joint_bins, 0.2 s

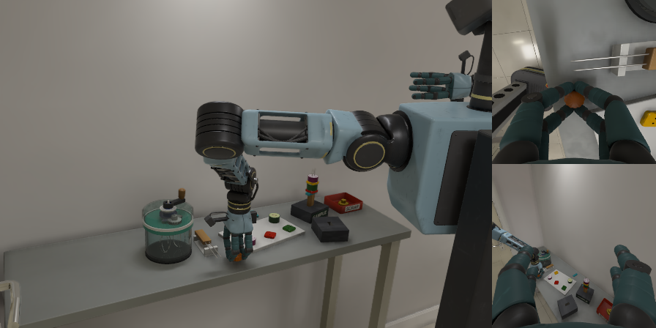R joints 35 42 -11 136 87 -53 86, 420 -48 477, 40 91 -7, 92 -40 2, 112, tips 19 -66 131, 19 66 131, -19 66 131, -19 -66 131. L joints 16 97 -54 115 -101 53 38, 318 437 25, 0 0 -100, 97 22 0, 0, tips 20 7 129, 19 -8 129, -19 -7 129, -19 7 130. Torso joints 779. Base. Camera -729 581 648, 94 -14 -33, -13 -99 5

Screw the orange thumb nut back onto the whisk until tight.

128 128 128 128 128 128 128 255 128 128 128 128 128 128 128 128 128 128 128 128 136 147 134 136 149 135 138 0 128 128 128 128 128 128 128 128 128 128 128 128 128 128 128 128
